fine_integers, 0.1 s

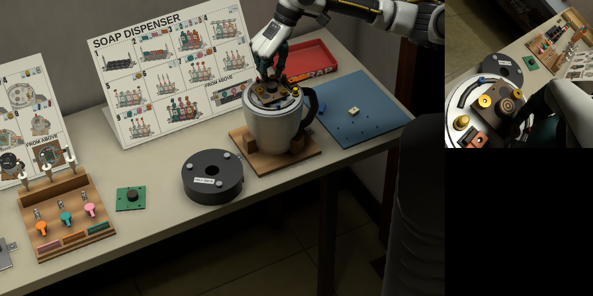R 455 -383 1003, 0 0 -100, 65 76 0, 7, tips 16 31 124, 16 62 125, 7 44 66, -9 40 59, -21 39 53. Base. Camera 206 1011 2150, 19 -69 -70, -98 -20 -7
45463,-38318,100267,10964,29433,-42,677,1603,3107,12417,1590,6191,12513,660,4376,6584,-929,3975,5860,-2136,3941,5324,0,0,0

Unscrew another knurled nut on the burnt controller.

45363,-38300,100517,16584,26681,-22,848,1547,3060,12411,1584,6345,12504,656,4376,6528,-946,4042,5789,-2116,3931,5343,-14,11,0
